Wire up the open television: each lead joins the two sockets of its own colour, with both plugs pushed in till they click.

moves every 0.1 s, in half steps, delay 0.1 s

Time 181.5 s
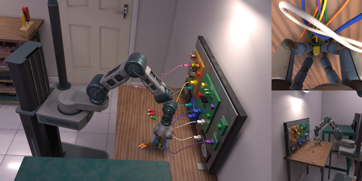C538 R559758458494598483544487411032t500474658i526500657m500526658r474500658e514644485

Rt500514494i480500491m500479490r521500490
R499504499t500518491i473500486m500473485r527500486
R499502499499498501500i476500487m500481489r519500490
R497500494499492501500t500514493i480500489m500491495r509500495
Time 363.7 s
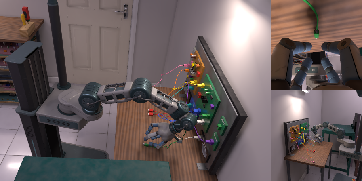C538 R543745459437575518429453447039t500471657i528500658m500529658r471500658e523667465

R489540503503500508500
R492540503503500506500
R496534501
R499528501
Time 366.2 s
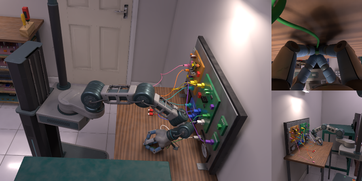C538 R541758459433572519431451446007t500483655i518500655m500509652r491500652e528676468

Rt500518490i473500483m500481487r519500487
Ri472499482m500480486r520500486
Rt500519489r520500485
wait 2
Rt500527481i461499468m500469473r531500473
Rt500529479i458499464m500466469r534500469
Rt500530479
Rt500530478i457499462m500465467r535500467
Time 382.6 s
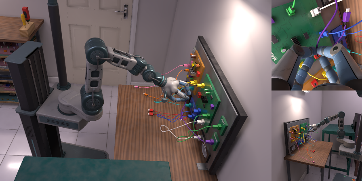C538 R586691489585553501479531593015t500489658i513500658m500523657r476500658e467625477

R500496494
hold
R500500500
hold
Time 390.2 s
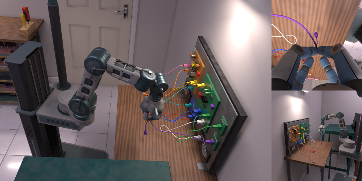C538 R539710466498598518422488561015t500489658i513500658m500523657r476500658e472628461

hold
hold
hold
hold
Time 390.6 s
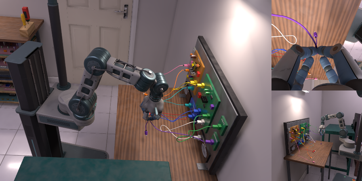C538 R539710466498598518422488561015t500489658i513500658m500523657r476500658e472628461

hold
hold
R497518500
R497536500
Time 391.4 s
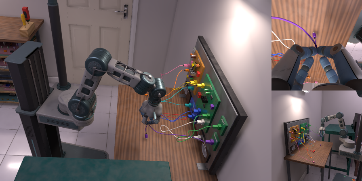C538 R538718465498599517422488562015t500489658i513500658m500523657r476500658e473629461

R504532467
R504526462
R507524459
R506524458
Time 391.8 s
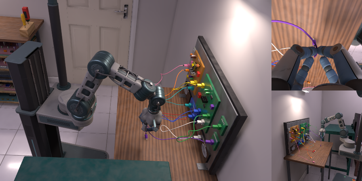C538 R539725460498599517422488562015t500489658i513500658m500523657r476500658e476631458

R506526458
R507526462
R509528463
R507530465
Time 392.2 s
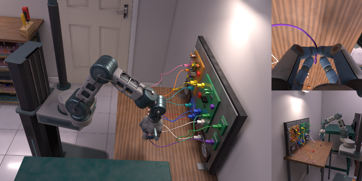C538 R540731451498599517422488562015t500489658i513500658m500523657r476500658e480634454

R506530463
R506532466
R506532469
R506530472
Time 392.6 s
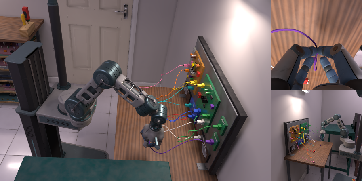C538 R542738443498599517422488562015t500489658i513500658m500523657r476500658e484637450

R507530473
R506530475
R506532475
R507530476
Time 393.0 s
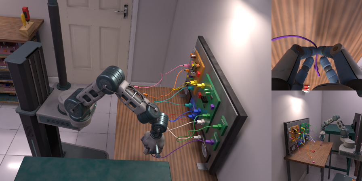C538 R543745437498599517422488562015t500489658i513500658m500523657r476500658e488641446

R506530477
R504526479
R501516487
hold
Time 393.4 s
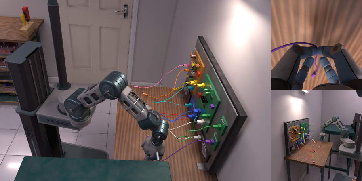C538 R544751432498599517422488562016t500489658i513500658m500523657r476500658e491645443

hold
hold
Rt500485499i510500500
hold
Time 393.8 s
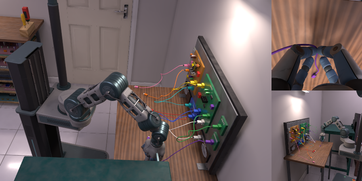C538 R545751432499599517422488562016t500489658i513500658m500523657r476500658e491646442

Rt500485500i510500500
Rt500493500i510500499
hold
hold
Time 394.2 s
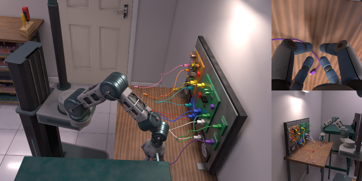C538 R545751432499599517422488562031t500474658i523500658m500523657r476500658e491645442

Ri502500500
hold
hold
R499486518513510499500t500498500i502500500m500507500r493500500
R497474537524522496500
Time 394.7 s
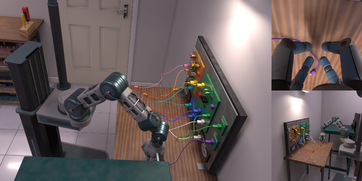C538 R545751432499599517422488562032t500472658i529500658m500523657r476500658e491645442

R494472551534530494500
R494476559541534493500
R496484564542538492500
R496492564542538492500
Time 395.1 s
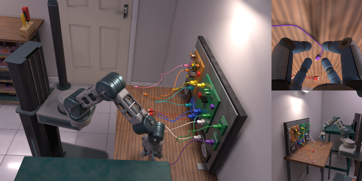C538 R544746442507593537435476572041t500470658i530500658m500530657r470500658e487644439

R494498565545536492500
R496502561544536493500
R497502551537532494500
R497500540528524494500
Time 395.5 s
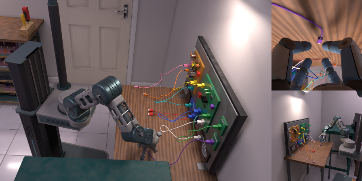C538 R544745456525577559453457577041t500470658i530500658m500530657r469500658e485645434

R499500524516514496500
hold
hold
hold
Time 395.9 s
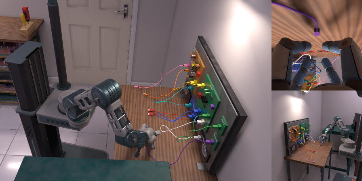C538 R544745462534569564460448576041t500470658i530500658m500530657r469500658e484646431

hold
R503518508
R506536517501500499500
R507544516
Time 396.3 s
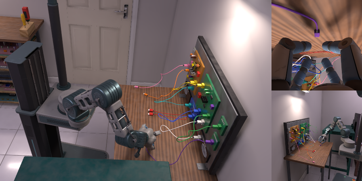C538 R544747463534568565460448576041t500470658i530500658m500530657r469500658e485647431

R504538507
R500530503
R500524503
R499514501
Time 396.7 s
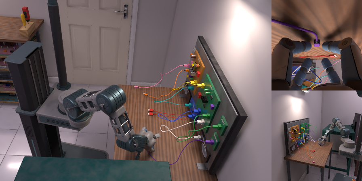C538 R545755464534568565460448575041t500470658i530500658m500530657r469500658e489653429

R500506500
hold
Rt500499500
hold
Rt500510500i490500500m500489500r511500500
R500504500t500514494i479500491m500479491r522500490
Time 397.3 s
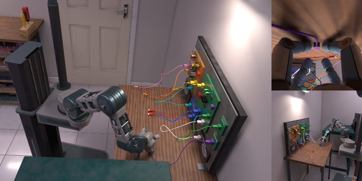C538 R545756465534568565460448575041t500471657i530500657m500530657r470500658e490654429

R501504501t500527485i460500475m500460475r541500474
R501504501t500535475i451500458m500452458r549500457
R500504500t500527483i460500469m500469476r530500476
R499508499t500519490i469500478m500478485r521500486
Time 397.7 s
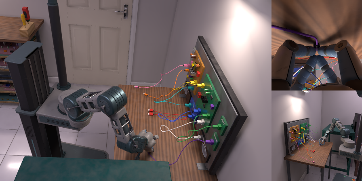C538 R545756465534568565460448575005t500485652i517500653m500509648r492500648e490654429

R500512500t500516491i468500478m500479486r520500487
Rt500516491i463500472m500475481r525500482
R501514499t500519487i459500466m500470475r529500476
R501516499t500522485i456500461m500467470r532500471
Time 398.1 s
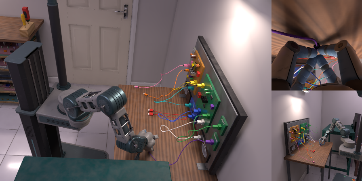C538 R544756465534568565460448575001t500489650i518500655m500509650r492500649e490654429

hold
R504516499t500520486
Rt500518487m500468471
hold
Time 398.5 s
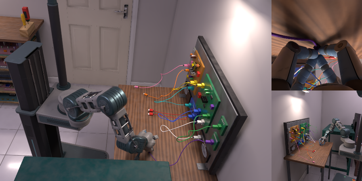C538 R545757465534567565460448575000t500491649i518500655m500508650r492500649e491655429

Rt500518488i457500462m500469472r531500472
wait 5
Rt500516491i457500463m500510507r490500507
hold
Rm500510507
Rm500507504r494500504
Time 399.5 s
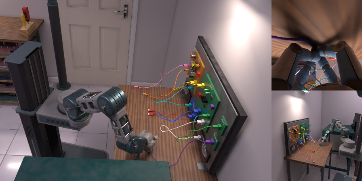C538 R544758464534568565460448575000t500499645i514500653m500513654r486500654e491655429

R499500501r495500503
Rr493500504
Rr493500504
Rr497500501
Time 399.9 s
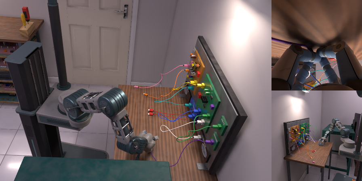C538 R545759465534568565460448575000t500501644i512500652m500520658r478500659e491655429

Rr502500499
Rr504500498
hold
Rr502500499
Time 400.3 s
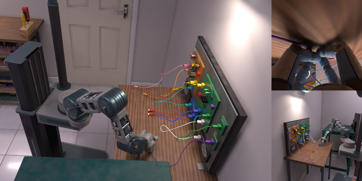C538 R545759465534568565460448575000t500501644i512500652m500520658r478500659e491655429

hold
Rt500469513i504500501m500510500r491500499
R500498500i518500505
Ri518500505
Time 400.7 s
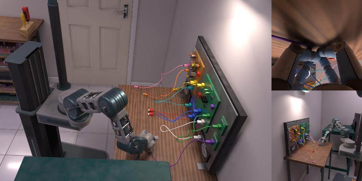C538 R545758465534568565460448575013t500492649i513500653m500524658r476500658e491655429

R500498500
Rt500490503
Rt500490504i509500503
Rt500489504i510500503
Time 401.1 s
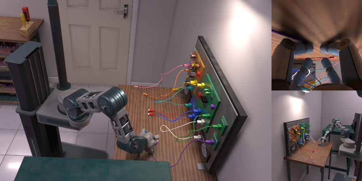C538 R545757465534568565459448575035t500476655i524500655m500530658r470500657e491655429

Rt500488504i511500503
Rt500487504i512500503
Rt500486504i513500503
R500498497t500486504i513500504
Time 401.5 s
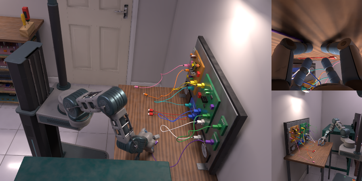C538 R545757465534567565459448575037t500474656i526500656m500530658r470500657e491655429

R500482497t500485504i513500504
R501466499i511500503
R500454500i502500501
R499462501t500506499i494500499
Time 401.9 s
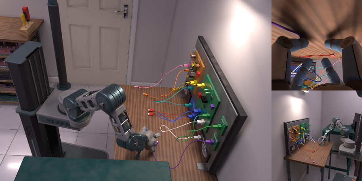C538 R545752465534568565460448576051t500460660i538500659m500530658r470500657e489652430

R500480500t500509498i492500498
Rt500509498
hold
hold
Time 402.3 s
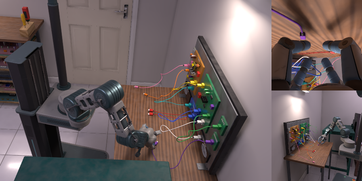C538 R545748465534568565460448576043t500468658i531500658m500530658r470500657e487648432

R523508497497508497500
R544516493497514494500
R547526493497514494500
R535532493496512496500
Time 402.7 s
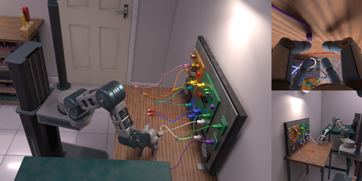C538 R551750464540568562463450578042t500469658i531500658m500530658r470500657e489649432

R518532496497508497500
R506528500
R500518500
hold
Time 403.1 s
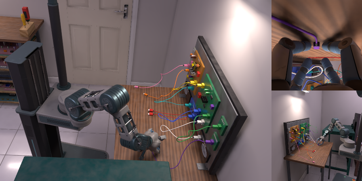C538 R554756463543568559466451580041t500470658i529500657m500530658r470500657e493654431

hold
R503506497503500506500t500506500i496500501m500494500r505500500
R504506496506500508500t500510500i492500501r510500500
R501508499504500507500t500505500i497500501
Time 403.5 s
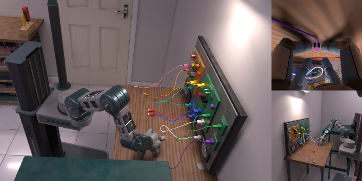C538 R554756463543568560467451580038t500472657i527500657m500529658r471500657e493654431

R500506500t500505500i496500501m500494500r505500500
R499506501t500504498i494500497m500492497r506500497
R499508501t500515492i478500488m500477487r521500488
Rt500522486i467500477m500467477r533500477
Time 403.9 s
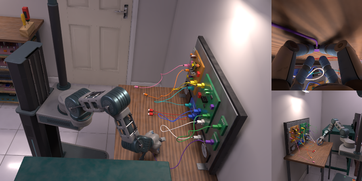C538 R555757463541568561468448579021t500480657i520500657m500520656r481500656e494656430

R501506501t500520488i469500480m500474482r526500482
R501506501m500481487r519500487
R500506500t500521488i467500478m500479485r521500485
Rt500522486i466500476m500477483r522500483
R500508500
hold
Rt500522487i466500476r523500483
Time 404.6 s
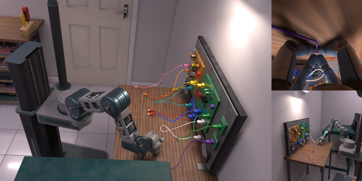C538 R555758463541568561468448579008t500482655i518500655m500509650r491500650e494656430

Rt500523486i465500475m500477482r523500482
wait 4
Rt500522489m500511507r489500507
hold
hold
Rr494500503
hold
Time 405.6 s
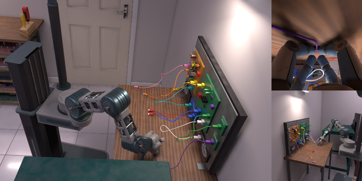C538 R555758463541568561468448579016t500482655i518500655m500518656r483500656e494656430

Rt500521488
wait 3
R500478500
R501444499500502503500
R501412496499506501500
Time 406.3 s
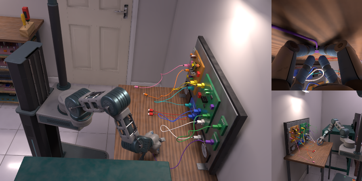C538 R555757462541568561468448580018t500482656i518500655m500519657r481500657e494655431

R499400493497508503500e448434530
R500394489496512504500e439434535
R503388486496514504500
R511386489496520504500
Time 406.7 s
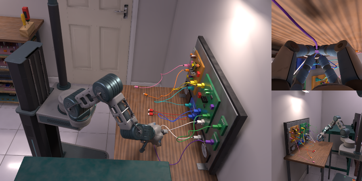C538 R555737461543570556475449582018t500482656i518500655m500519657r481500657e483641437

R518388493494526503500
R528390497494532503500
R535392501496538501500
R544396504496542501500
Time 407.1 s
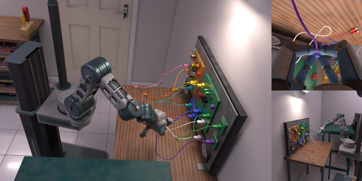C538 R558713459551574545492452588018t500482656i518500655m500519657r481500657e471630449

R548398506496544499500
R557402509497548497500
R564410510499550496500
R574428509501550493500
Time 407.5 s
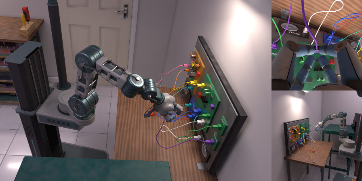C538 R569691459562574524520455587018t500482656i518500655m500519657r481500657e463626462

R583450507506548492500
R586472504506536492500
R583486504504524493500
R572496502501512496500
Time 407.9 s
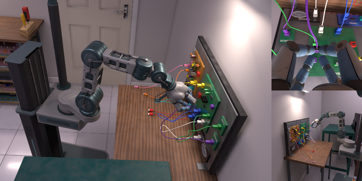C538 R583680460570571507543451576018t500482656i518500655m500519657r481500657e469626471

R559500500500506497500
R535502499
R513502499
hold
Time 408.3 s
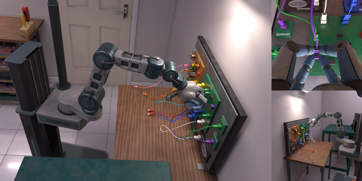C538 R598678461572569502548449571018t500482656i518500655m500519657r481500657e480627472

hold
hold
hold
hold
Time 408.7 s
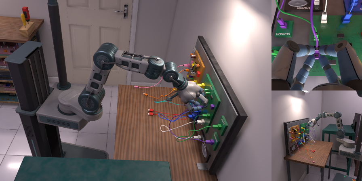C538 R598678461572569502547448571018t500482656i518500655m500519657r481500657e480628472

hold
hold
hold
hold
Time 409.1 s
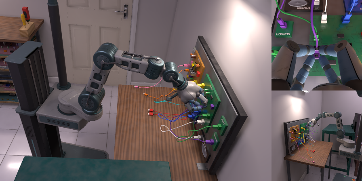C538 R598678461572569502547448571018t500482656i518500655m500519657r481500657e480627472

hold
hold
R516494501
R530488499499500501500
